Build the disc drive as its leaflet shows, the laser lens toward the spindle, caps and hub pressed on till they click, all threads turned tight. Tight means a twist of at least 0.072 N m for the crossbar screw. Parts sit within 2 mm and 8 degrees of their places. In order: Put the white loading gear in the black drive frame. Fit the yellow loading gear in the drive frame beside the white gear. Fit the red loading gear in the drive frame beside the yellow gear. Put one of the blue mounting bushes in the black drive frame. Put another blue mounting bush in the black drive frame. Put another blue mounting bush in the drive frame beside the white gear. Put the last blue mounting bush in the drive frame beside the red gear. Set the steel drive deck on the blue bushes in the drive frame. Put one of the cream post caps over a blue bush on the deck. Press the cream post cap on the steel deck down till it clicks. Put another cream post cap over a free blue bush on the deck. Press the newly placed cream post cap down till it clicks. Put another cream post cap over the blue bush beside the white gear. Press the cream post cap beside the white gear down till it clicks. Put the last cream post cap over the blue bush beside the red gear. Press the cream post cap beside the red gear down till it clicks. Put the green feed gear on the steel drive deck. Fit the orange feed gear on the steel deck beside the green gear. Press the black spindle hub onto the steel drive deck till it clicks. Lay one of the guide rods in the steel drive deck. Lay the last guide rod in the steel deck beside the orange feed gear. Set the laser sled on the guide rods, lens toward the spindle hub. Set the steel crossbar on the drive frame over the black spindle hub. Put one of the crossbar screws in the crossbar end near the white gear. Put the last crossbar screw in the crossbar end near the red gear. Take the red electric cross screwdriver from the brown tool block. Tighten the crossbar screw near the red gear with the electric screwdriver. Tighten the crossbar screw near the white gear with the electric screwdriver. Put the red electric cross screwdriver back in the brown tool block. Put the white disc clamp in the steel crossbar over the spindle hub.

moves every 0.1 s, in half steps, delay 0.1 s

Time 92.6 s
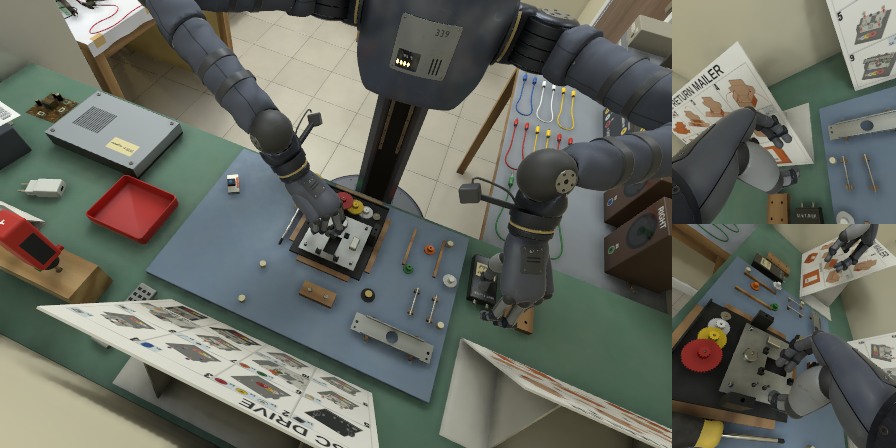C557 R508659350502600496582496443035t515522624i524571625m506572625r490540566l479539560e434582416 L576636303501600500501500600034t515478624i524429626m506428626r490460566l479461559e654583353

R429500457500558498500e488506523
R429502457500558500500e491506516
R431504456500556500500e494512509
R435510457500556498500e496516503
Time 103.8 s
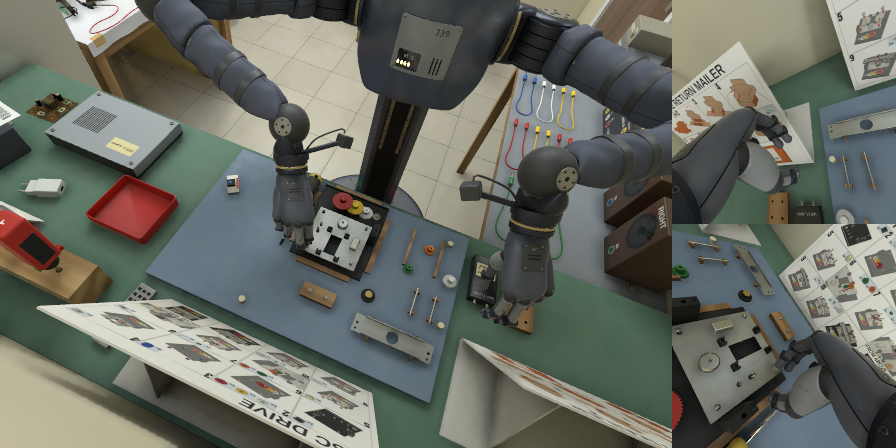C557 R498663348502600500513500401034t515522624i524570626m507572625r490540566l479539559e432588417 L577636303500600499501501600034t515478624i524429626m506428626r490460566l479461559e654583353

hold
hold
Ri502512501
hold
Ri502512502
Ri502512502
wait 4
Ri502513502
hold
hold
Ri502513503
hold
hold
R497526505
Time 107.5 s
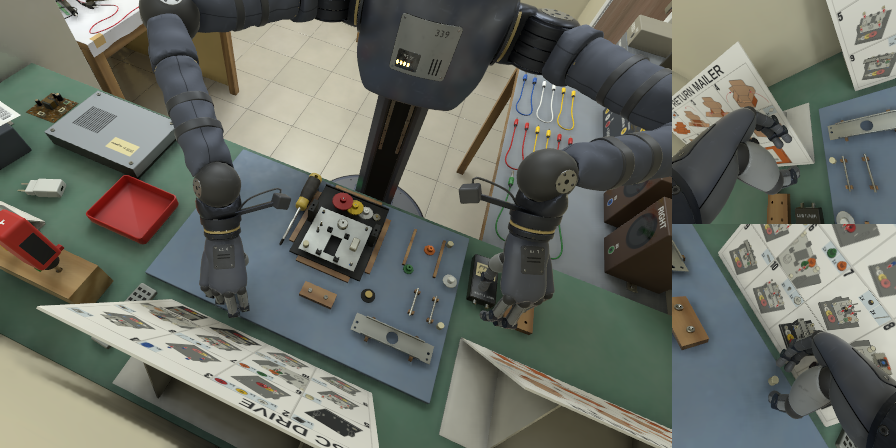C557 R471667313500600495513495401035t515522624i524571625m507572625r490540566l479539559e437590408 L576636303501600500501500600034t515478624i524429626m506428626r490460566l479461559e654583353

hold
R502512500t500503500i500496500m500495500
R502522498t500504500
R502520500t500504500i500495500m500495500
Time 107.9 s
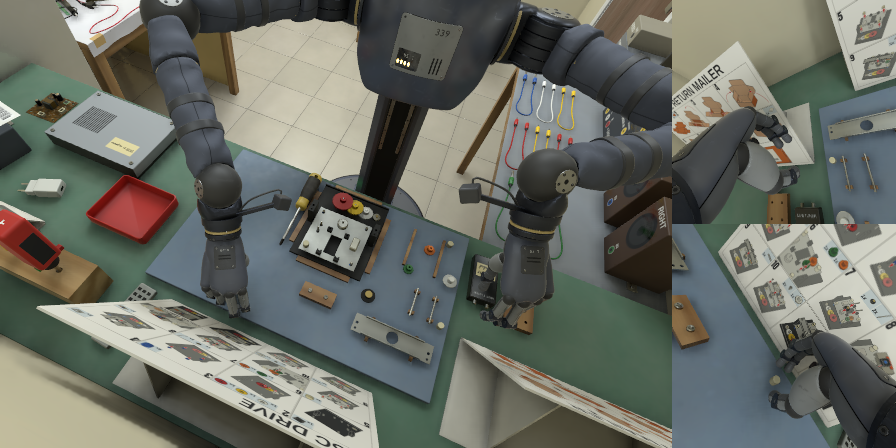C557 R471669313500600495513495401032t515523624i524569625m507569625r490540566l479539559e437590408 L576636303501600500501500600034t515478624i524429626m506428626r490460566l479461559e654583353

R500510500t500504500i500495500m500495500
R500504500t500504500i500495500m500495500
Rt500504500i500495500m500495500
Rt500505500i500495500m500494500
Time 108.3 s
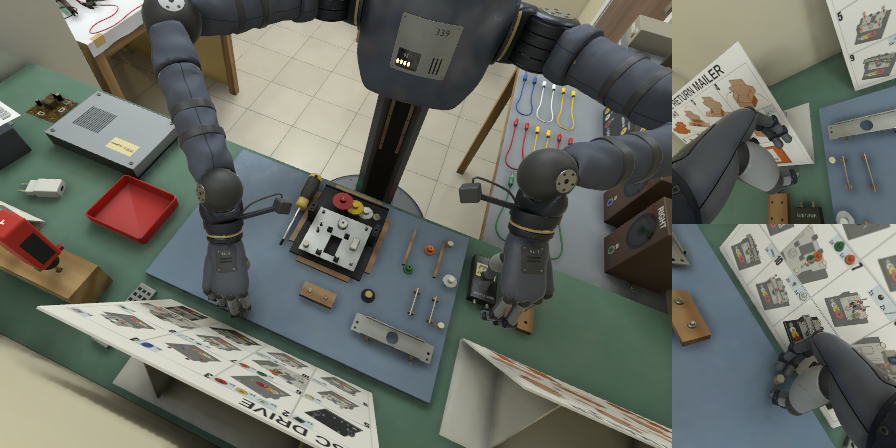C557 R471671313500600495513495401021t515527624i524563625m507563625r490540566l479539559e438592407 L576636303500600500501500600034t515478624i524429626m506428626r490460566l479461559e654583353

Rt500505500i500495500m500494500
Rt500505500i500495500m500494500
Rt500506500i500495500m500494500
Rt500506500i500495500m500494500
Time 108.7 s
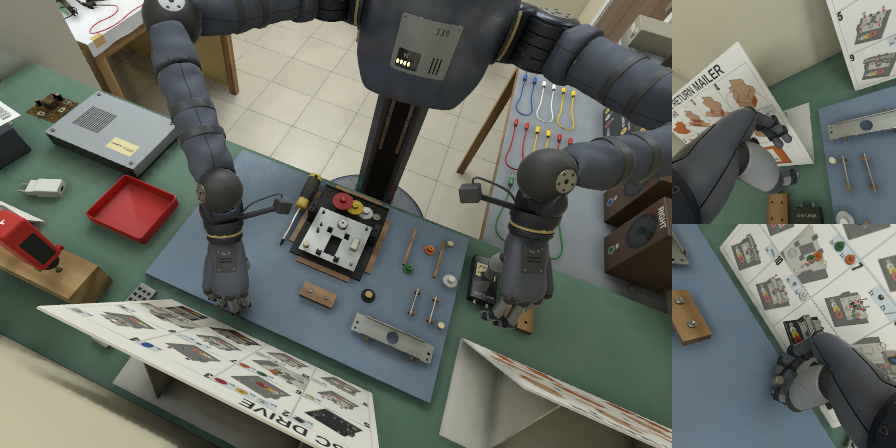C557 R471671313500600495513495401010t515532625i524557625m507556626r490540566l479539559e438592407 L576636303501600500501500600034t515478624i524429626m506428626r490460566l479461559e654583353

Rt500506500i500495500
Rt500504499i500499500m499498499
Rt501508497i499498498m499496497r500500499
Rt501512496i498496498m499494497r500500497l501501498
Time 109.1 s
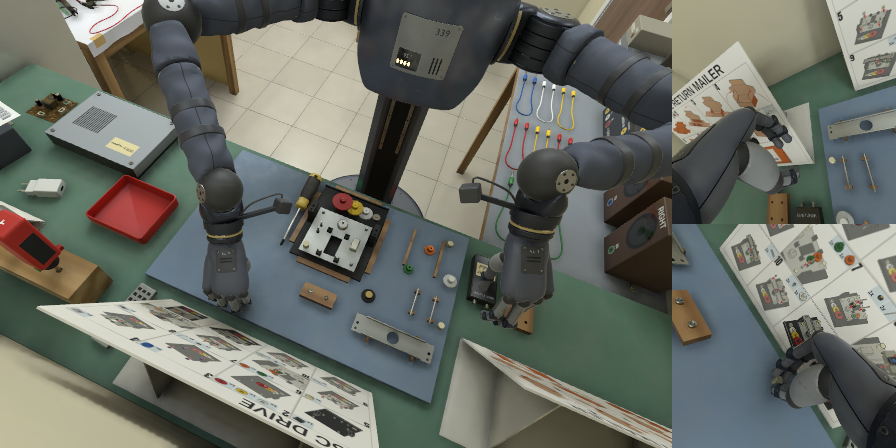C557 R471671313500600495513495401006t515533625i524554626m506554626r490540566l479539559e438592407 L576636303500600500501500600034t515478624i524429626m506428626r490460566l479461559e654583353

Rt501513496m500494497
Rt501513496i499494498m500494497r500500497l501501497
Rr500500497
Rr500500497l500500498
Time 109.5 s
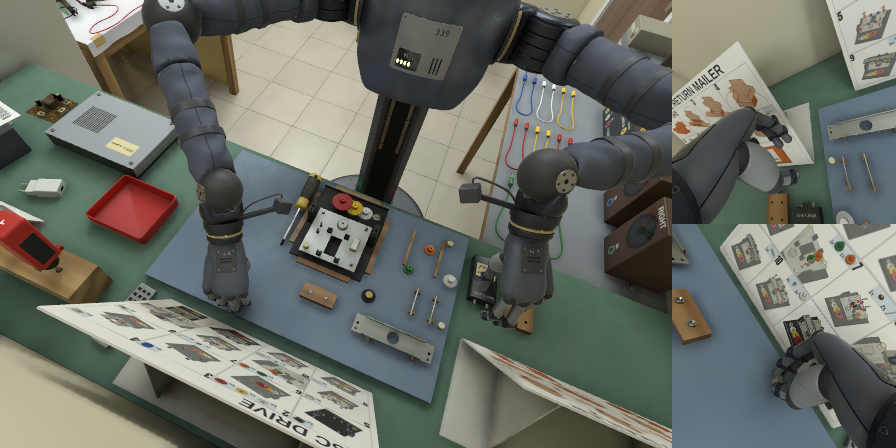C557 R471671313500600495513495401004t515535624i524554625m507553625r490540563l479540556e438592407 L576636303501600500501500600034t515478624i524429626m506428626r490460566l479461559e654583353

Rr500500497l500500498
hold
Rt500512496r500500497l500501498
hold
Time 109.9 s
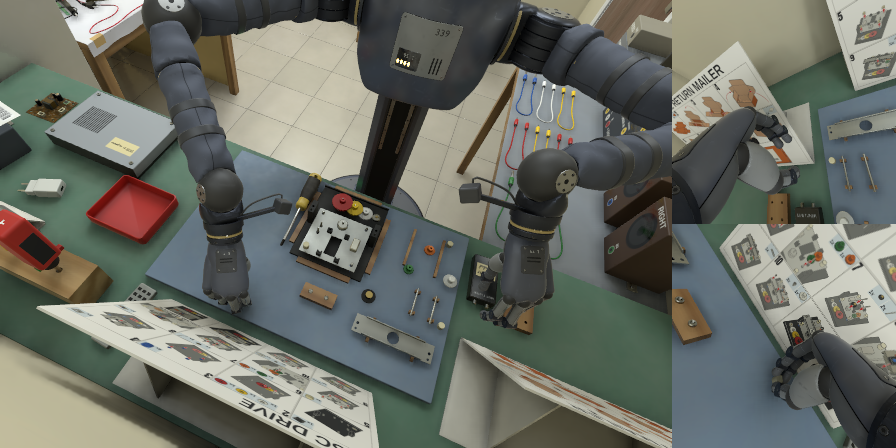C557 R471671313500600495513495401004t515535624i524554625m507553625r490540560l479540554e438592407 L576636303501600500501500600034t515478624i524429626m506428626r490460566l479461559e654583353

hold
Rr499501498l500501498
R500500500
R500494500t500510497m499495498
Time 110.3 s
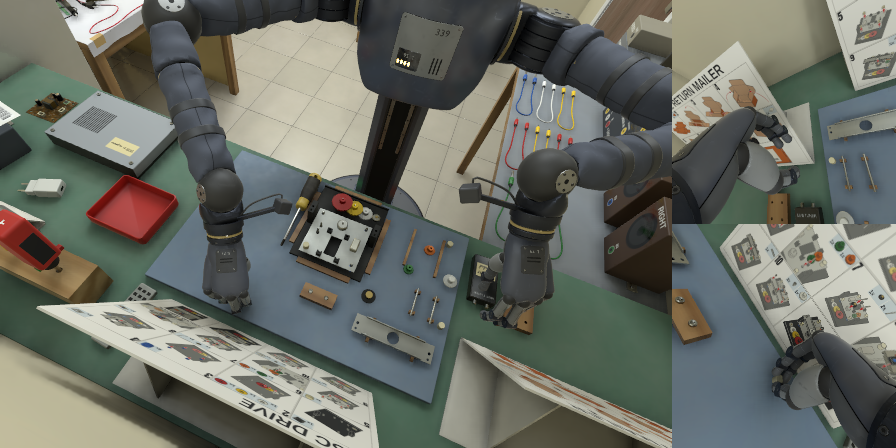C557 R471671313500600495513495401004t515535624i524554625m507553625r490541557l478541552e438592407 L576636303500600500501500600034t515478624i524429626m506428626r490460566l479461559e654583353

R500482500t500509497i498495498r500502499
R502458500
R513442504t501508498
R544444516m500496498e499466506
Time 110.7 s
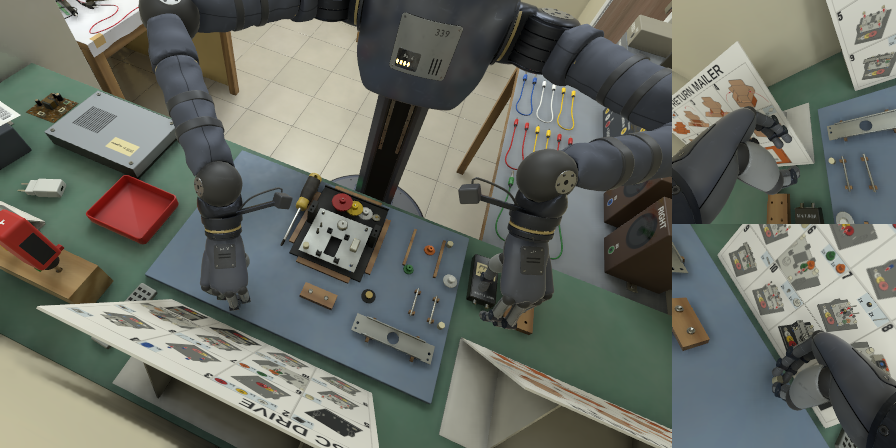C557 R471665313500600495513495401004t514535624i524554625m506553626r490543556l478542551e437590408 L576637303501600500501500600034t515478624i524429626m506428626r490460566l479461559e654583353

R572454527e506470497
R590472532e510480490
R598488534i499496499e515494481
R601498536e519500474
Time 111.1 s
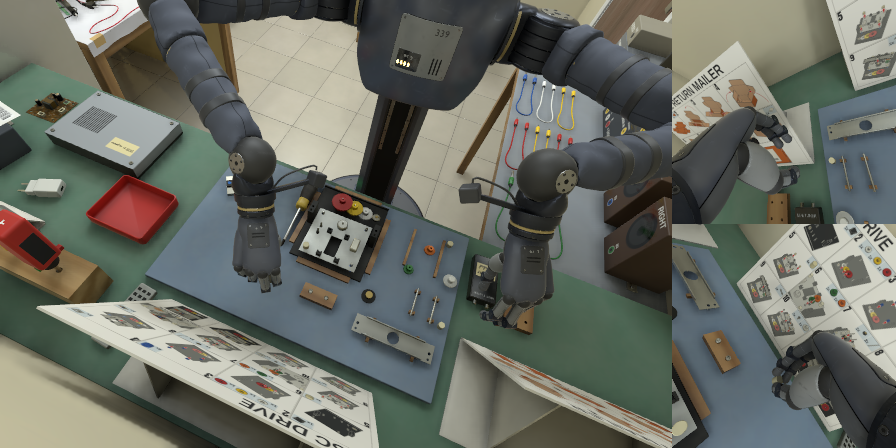C557 R487657319500600494513494401004t515534625i524554625m506553626r490543556l478542551e438584408 L576637303501600500501500600034t515478624i524429626m506428626r490460566l479461559e654583353

R599500536e525500469
R599502536i499495498e530504464
R598502534e537504458
R594510533e542506455
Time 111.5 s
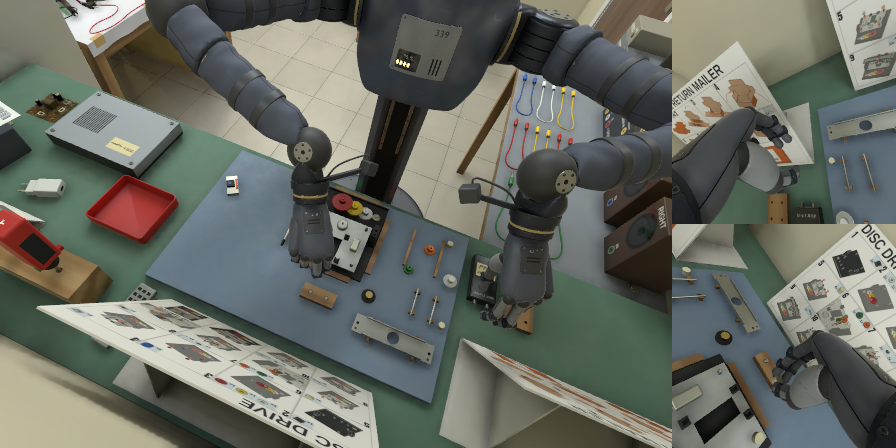C557 R509657326500600495513495401004t515535625i524554625m506553626r490543556l478542551e443584401 L576636303501600500501500600034t515478624i524429626m506428626r490460566l479461559e654583353

R583518531e539510460
R555528520
R526532509
R507522505500502498500
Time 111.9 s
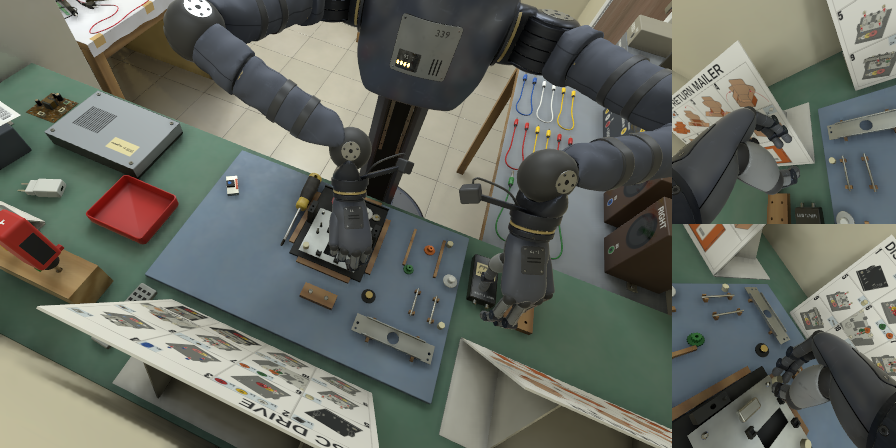C557 R525661331500600495513495401004t515535625i524554625m506553626r490543556l478542551e451587392 L576637303500600500501500600034t515478624i524429626m506428626r490460566l479461559e654583353

hold
R498500500500500500500
R500498500
R500500500
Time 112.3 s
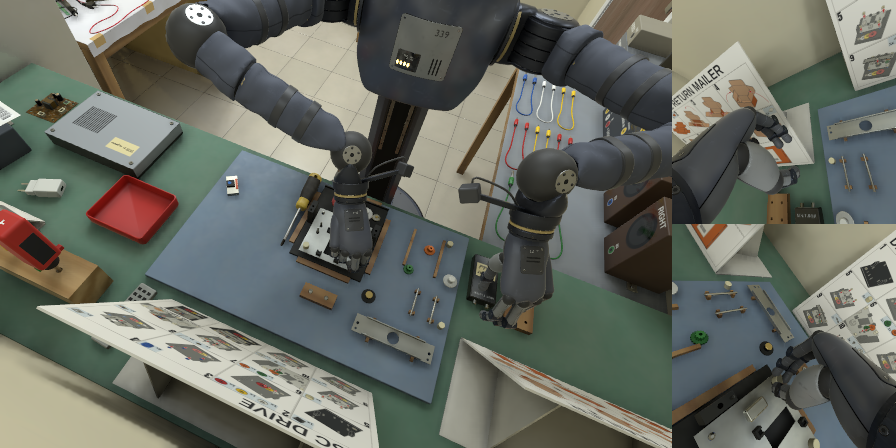C557 R525663332501600494512494401004t515535625i524554625m506553626r490543556l478542551e452589392 L576636303501600500501500600034t515478624i524429626m506428626r490460566l479461559e654583353

R498502500493500503500
R498502500489500506500
R498504502493500505500
R500508500
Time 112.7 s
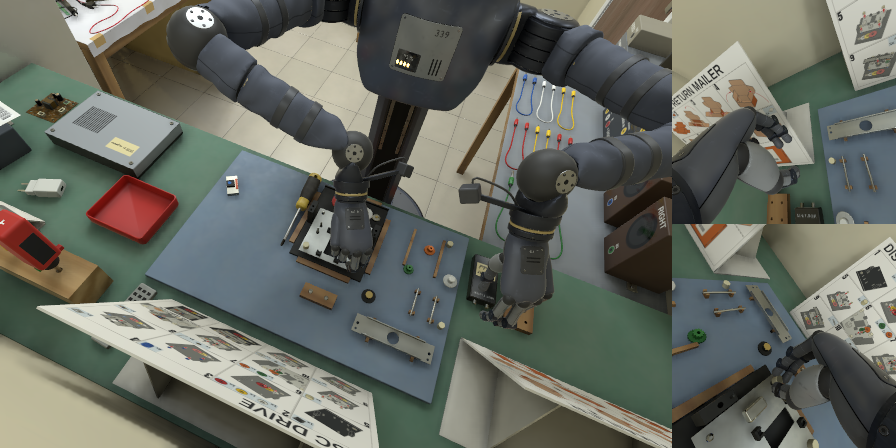C557 R525663332498599490512490401004t515535625i524554625m506553626r490543556l478542551e452590392 L576636303501600500501500600034t515478624i524429626m506428626r490460566l479461559e654583353

R500510500498500500500
R500508500
hold
hold
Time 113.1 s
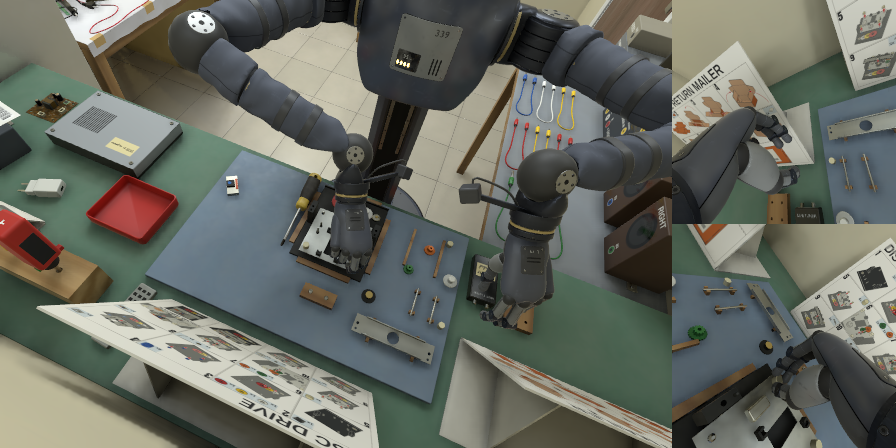C557 R524665332497599489512489401004t515535625i524554625m506553626r490543556l478542551e452592391 L576637303501600500501500600034t515478624i524429626m506428626r490460566l479461559e654583353

hold
Rt500504499i499498499m500498499
Rt500499500i500501500m500501500
Rt500498500i500502500m500502500
